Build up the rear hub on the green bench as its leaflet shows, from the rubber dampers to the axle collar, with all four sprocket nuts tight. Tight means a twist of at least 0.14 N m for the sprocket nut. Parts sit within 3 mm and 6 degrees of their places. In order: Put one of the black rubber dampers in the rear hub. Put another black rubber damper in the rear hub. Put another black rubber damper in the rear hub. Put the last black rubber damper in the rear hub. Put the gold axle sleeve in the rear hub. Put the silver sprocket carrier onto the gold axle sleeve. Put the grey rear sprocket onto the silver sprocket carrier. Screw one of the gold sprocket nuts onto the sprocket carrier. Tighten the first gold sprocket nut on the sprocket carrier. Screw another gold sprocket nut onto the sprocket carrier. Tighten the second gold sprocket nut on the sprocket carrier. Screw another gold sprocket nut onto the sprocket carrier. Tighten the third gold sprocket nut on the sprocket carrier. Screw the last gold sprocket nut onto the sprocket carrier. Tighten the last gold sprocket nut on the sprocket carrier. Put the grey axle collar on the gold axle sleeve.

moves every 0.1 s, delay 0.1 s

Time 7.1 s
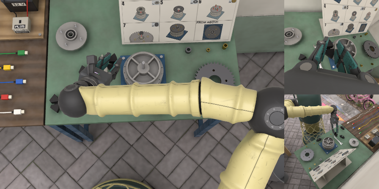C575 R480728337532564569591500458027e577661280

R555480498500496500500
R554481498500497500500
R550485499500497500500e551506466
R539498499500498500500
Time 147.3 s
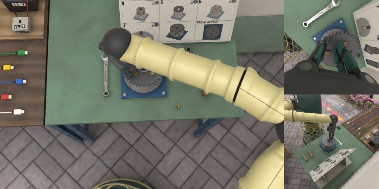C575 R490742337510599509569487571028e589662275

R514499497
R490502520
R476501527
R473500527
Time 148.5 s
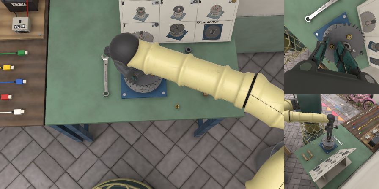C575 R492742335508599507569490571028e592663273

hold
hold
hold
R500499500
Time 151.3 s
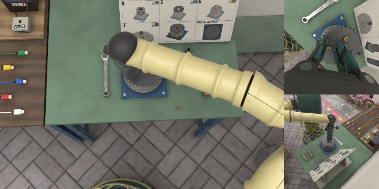C575 R491742338509599510569487571029e590662274

R487500510
R494501497
R505500485
R514499484
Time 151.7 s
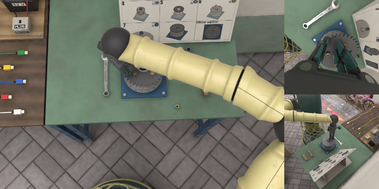C575 R488742339509599509569487571028e585662277

R514499495
R507500506
R494500514
R485500519
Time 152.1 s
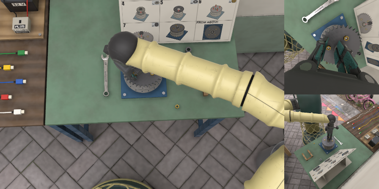C575 R492742337509599509569487572029e590662274

R485501511
R493501497501499500500
R506499484499494500500e512504495
R515497481497488501500
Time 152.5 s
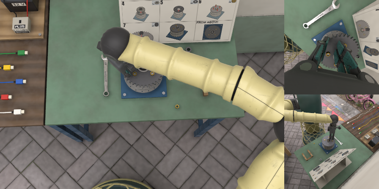C575 R488742338509599509566487574028e587663276

R513500488495486503500
R507501495495486504500
R502501499496491502500
hold
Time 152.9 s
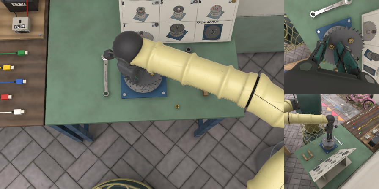C575 R492742335504600504551495586028e594668274

hold
hold
hold
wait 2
R500502499500506500490
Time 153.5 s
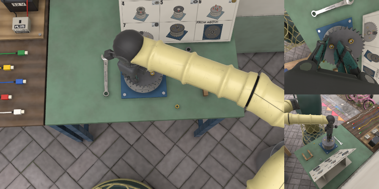C575 R492742335504600503551495586028e594668274

R500504499501511501472
R500504499500508500500
R500503499500503500500
hold
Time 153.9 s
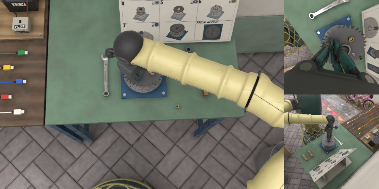C575 R492743335504600504560495580006e594667274

hold
hold
R499502500500514501500
R499502500500527501500
R499502500501531501500
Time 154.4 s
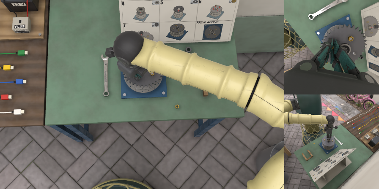C575 R492743335503600504571495570006e593665273

R499502500501529501500
R500502499500518501500
R500502499500507500500
hold
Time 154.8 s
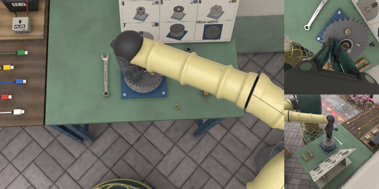C575 R492743335503600503589495546006e592662272

R499502499500502500500
R499502500500502500513
R500501499
hold
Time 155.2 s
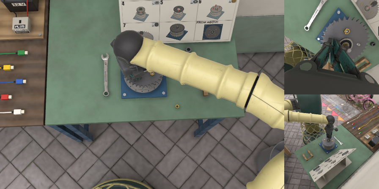C575 R492743335504600503590495544008e592661272

R501500500
hold
R500499500
hold
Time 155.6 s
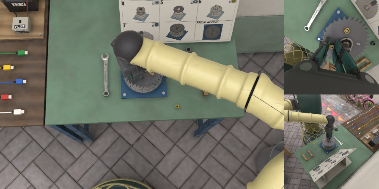C575 R492742334503600504590495543018e592661272

hold
hold
R499494500
R500486500
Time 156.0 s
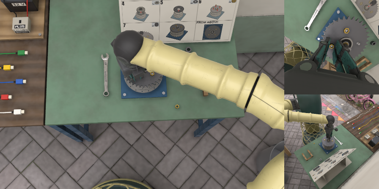C575 R492742334504600503590495543019e592661272

R500474500
R502466499501499501503
R508471495504496504500e519497484
R517486490507493507508e535505476
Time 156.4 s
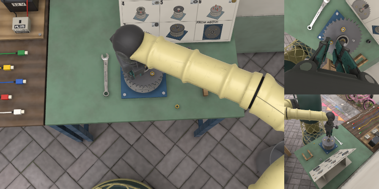C575 R493732334503600504590496544019e592657269

R528505486511489512500e549502459
R535519481515486515505e557499444
R538524478516485517500e560504436
R538525477516484518505e558514434
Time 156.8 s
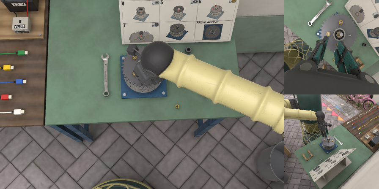C575 R504732329485597520582501557033e612657252

R537526478516484517500e555523434
R536525478516485517504e550531436
R535523479515486516500e545538441
R533522480514486515500e540544445
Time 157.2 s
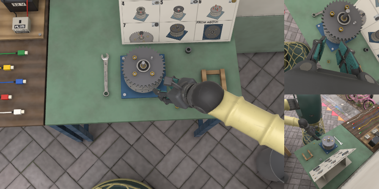C575 R520744319455582535565504576042e635666224

R526522485511489512500e531547459
R518521490508493508500e521544474
R509519495504496504500
R502516498501498501503
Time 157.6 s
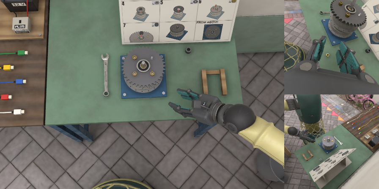C575 R532753312435565539551500586042e650686205

R499511500
hold
hold
hold
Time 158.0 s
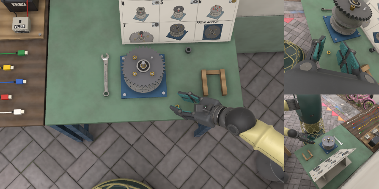C575 R533758311434564538550500587045e651690205

hold
hold
hold
R497505501500500500490
R495511503500500500481
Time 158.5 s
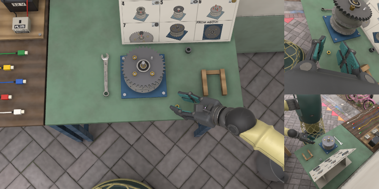C575 R532758311434564538550500587045e651690205

R495515504
R496516503500501501500
R498515501
R499511500
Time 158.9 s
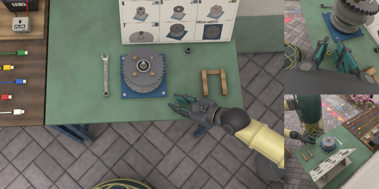C575 R531766313433564538551501586026e650691210

R499506500
hold
hold
R500500500501500500474
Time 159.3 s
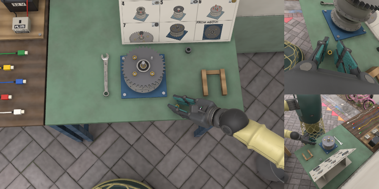C575 R530767313433564539551501586026e650691211

hold
hold
hold
hold
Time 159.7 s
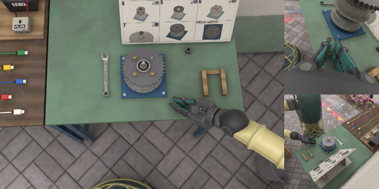C575 R531767313433564539551500586012e650691210

hold
R499492500
R499483500
R499468500
R499456500
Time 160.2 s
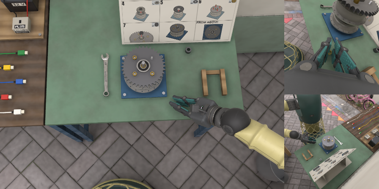C575 R530762313433564539551500586012e650690209

R498449502
R495448507499499500500
R488456518
R481468529500498500500
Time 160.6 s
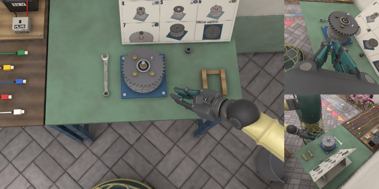C575 R528738316433564538550500587012e648682208

R475480541500498500500
R471487547500498500500e474483552
R470490548501498500500
R472492544501499500500
